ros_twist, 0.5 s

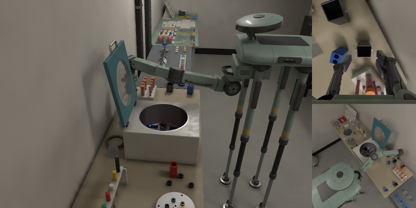R 894 -91 127, 0 0 -100, 83 -56 0, 66. Base. Camera 501 1542 1036, 11 -85 -52, -99 -13 0

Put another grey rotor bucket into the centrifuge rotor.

twist: {linear: {x: 0.001, y: -0.001, z: -0.007}, angular: {x: 0.00, y: 0.01, z: 0.00}}
gripper: {position: 0.066}
cmd_vel: {linear: {x: 0.000, y: 0.000}, angular: {z: 0.000}}
